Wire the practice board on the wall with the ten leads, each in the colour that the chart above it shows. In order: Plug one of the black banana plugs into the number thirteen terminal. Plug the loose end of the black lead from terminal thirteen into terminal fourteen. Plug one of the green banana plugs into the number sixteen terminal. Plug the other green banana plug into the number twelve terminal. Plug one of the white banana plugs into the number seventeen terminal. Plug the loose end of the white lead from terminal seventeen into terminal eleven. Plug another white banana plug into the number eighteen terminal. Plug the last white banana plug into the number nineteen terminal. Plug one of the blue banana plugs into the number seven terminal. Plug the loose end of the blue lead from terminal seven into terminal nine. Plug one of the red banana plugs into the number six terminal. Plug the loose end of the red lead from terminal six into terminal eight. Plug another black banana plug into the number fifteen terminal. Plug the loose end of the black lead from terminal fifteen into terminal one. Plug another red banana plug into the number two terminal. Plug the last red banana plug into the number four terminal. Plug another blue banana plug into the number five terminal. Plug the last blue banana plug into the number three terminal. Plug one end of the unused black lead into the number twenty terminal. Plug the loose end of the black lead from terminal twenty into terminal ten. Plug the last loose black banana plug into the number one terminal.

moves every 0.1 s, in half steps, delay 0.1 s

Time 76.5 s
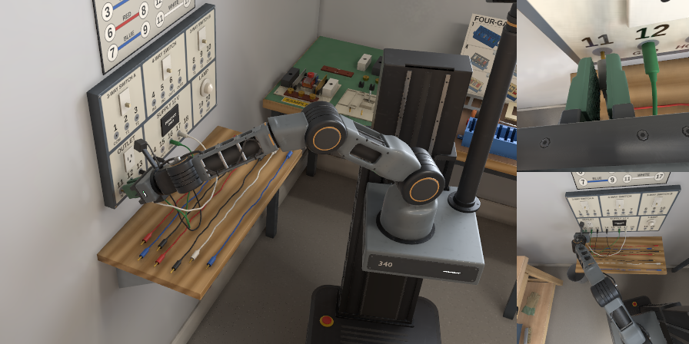C538 R419761562423553535542500591010e537709558

R488500503501500502500
R481502507
R479502508501500504500
R480502510
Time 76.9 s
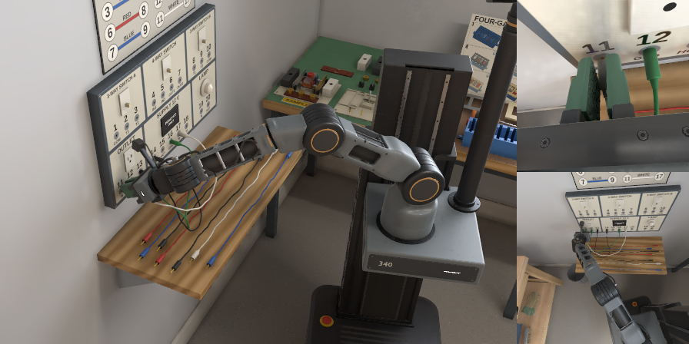C538 R417762562423553536542500591010e536711558

R478502510
R481502507
R479502508
R478502510
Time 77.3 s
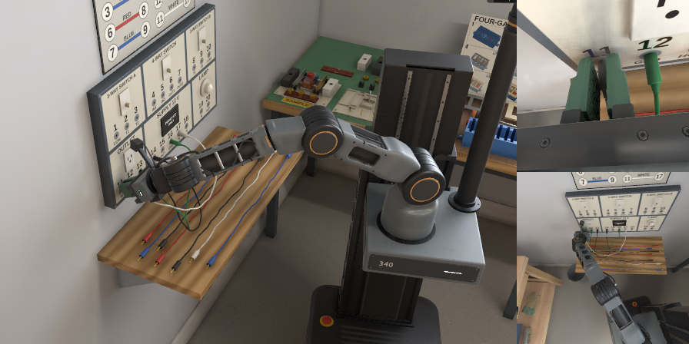C538 R416762563423553536542500591010e534713558

R478502510502500506500
hold
R487500506501500504500
R497500503501500502500
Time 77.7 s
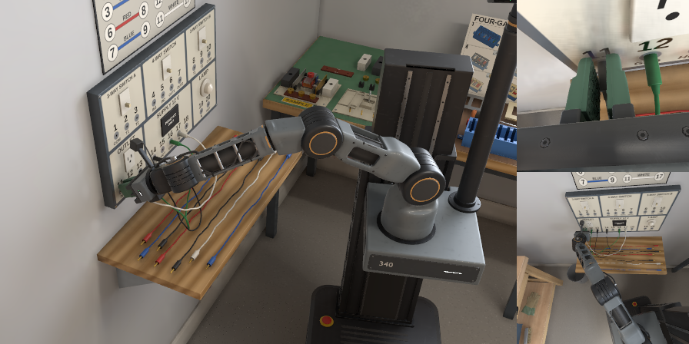C538 R416762563423553536542500591010e534713558

R502498499
R506498498500500500500
R506498498
hold
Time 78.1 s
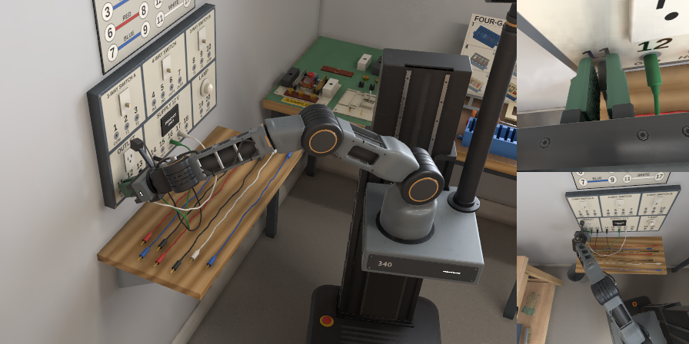C538 R416762563423553535542500591010e535711558

R506498498
hold
R505498497500500500510
R505498497500500500507
hold
R505498497
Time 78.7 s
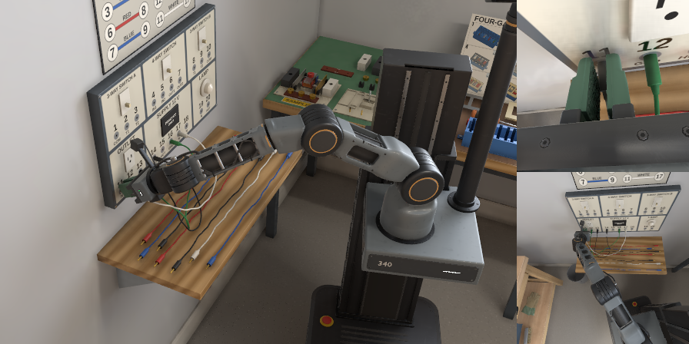C538 R416762563422552535542500591012e535711558

hold
R501500502
R504498501
R524484489
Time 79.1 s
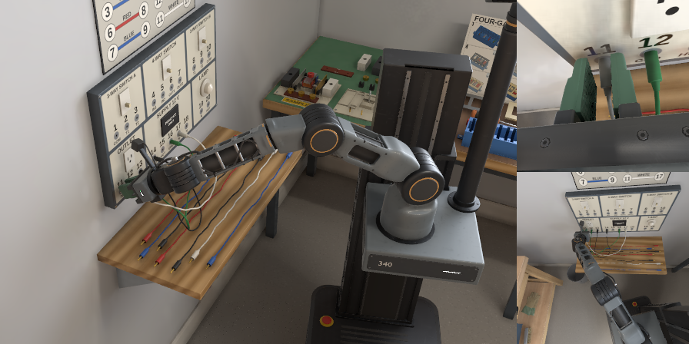C538 R417761562423552535542500591017e535711558

R546472477499498498506
R548474472503486497500
R539486475505472497528
R533492477505466497500
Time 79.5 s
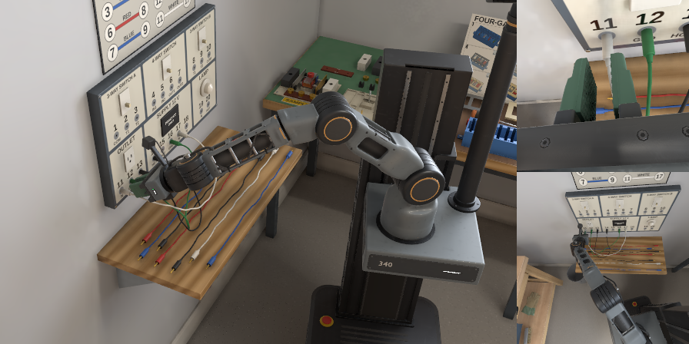C538 R425757558421553530535498594017e542702557

R533494475505464497500
R532496473505464495500
R532498473503464495500
R534500472501464498500
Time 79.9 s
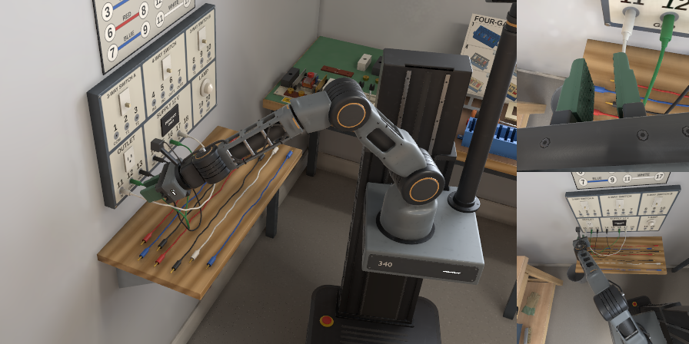C538 R432755552417555510508494599026e549694559

R535502470502464499500
R535502470504464499500
R536502472502464499500
R536506472499464498500
